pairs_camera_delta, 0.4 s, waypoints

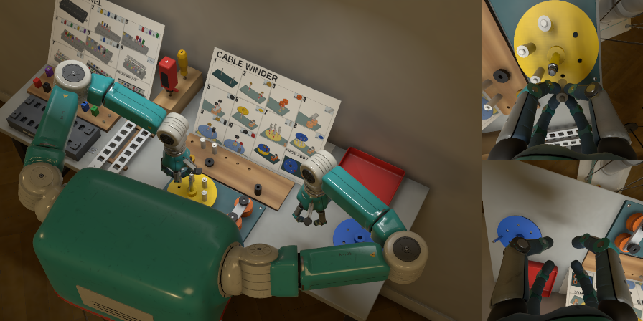R 184 142 1718, -1 58 81, -50 -71 50, 39, tips 0 -26 123, 26 0 123, 0 26 123, -26 0 123. L -183 41 1893, -1 57 82, 1 82 -57, 11, tips 0 12 122, 13 0 122, 0 -13 122, -12 0 122. Base. Camera 1675, 1 -57 -82

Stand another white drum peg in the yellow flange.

R: position x=+0 y=+0 z=+0 grip=-1 thumb thumb_x=+0 thumb_y=+0 thumb_z=+0 index index_x=+0 index_y=+0 index_z=+0 middle middle_x=+0 middle_y=+0 middle_z=+0 ring ring_x=+0 ring_y=+0 ring_z=+0 | L: position x=-1 y=+9 z=+12 rotation rx=-0.1 ry=+0.0 rz=+0.0 grip=-11 thumb thumb_x=+0 thumb_y=-7 thumb_z=-4 index index_x=-11 index_y=+0 index_z=-6 middle middle_x=+0 middle_y=+12 middle_z=-6 ring ring_x=+10 ring_y=+0 ring_z=-5 | base forward=+0 left=+0 turn_left=+0.0
